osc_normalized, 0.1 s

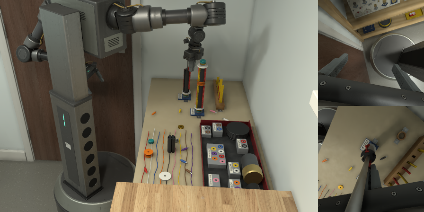R 432 -367 966, 1 9 -100, 99 -11 0, 3. L 134 105 808, 30 -34 -89, -95 -18 -25, 110. Base. Camera -1005 -1365 1814, 64 55 -53, 66 -76 1

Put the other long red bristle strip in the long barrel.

[-0.005, 0.001, -0.031, -0.002, 0.003, -0.011, 1.00, 0.000, 0.000, 0.000, 0.000, 0.000, 0.000, -1.00, 0.000, 0.000, 0.000]
